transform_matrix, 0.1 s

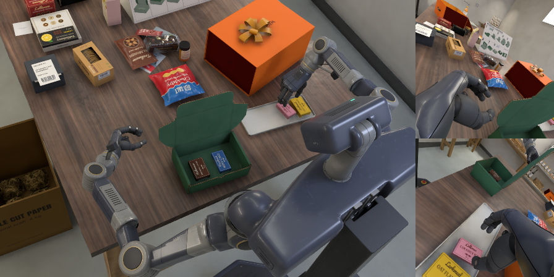R 474 -401 95, 0 0 -100, 1 100 0, 56, tips 15 11 124, 24 82 125, 7 82 125, -10 40 66, -22 39 60. L 584 205 176, -13 -92 -38, -99 14 0, 23, tips 15 -28 124, 23 -66 126, 6 -66 125, -10 -40 66, -22 -39 60. Base. Camera -194 672 1496, 41 -41 -82, -60 -80 10
right matrix: -1.000 0.009 0.002 0.474 0.009 1.000 0.001 -0.401 -0.002 0.001 -1.000 0.095; gripper: 0.056; thumb: 0.015 0.011 0.124; index: 0.024 0.082 0.125; middle: 0.007 0.082 0.125; ring: -0.010 0.040 0.066; little: -0.022 0.039 0.060
left matrix: -0.056 -0.990 -0.131 0.584 -0.372 0.143 -0.917 0.205 0.926 -0.003 -0.376 0.176; gripper: 0.023; thumb: 0.015 -0.028 0.124; index: 0.023 -0.066 0.126; middle: 0.006 -0.066 0.125; ring: -0.010 -0.040 0.066; little: -0.022 -0.039 0.060
base: 0.000 0.000 0.000

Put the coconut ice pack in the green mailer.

right matrix: -1.000 0.004 -0.001 0.477 0.004 1.000 -0.010 -0.413 0.001 -0.010 -1.000 0.081; ring: -0.010 0.041 0.065; little: -0.021 0.039 0.060
left matrix: -0.057 -0.990 -0.131 0.584 -0.372 0.143 -0.917 0.205 0.927 -0.003 -0.376 0.176; middle: 0.006 -0.066 0.126; ring: -0.010 -0.040 0.065; little: -0.021 -0.039 0.060
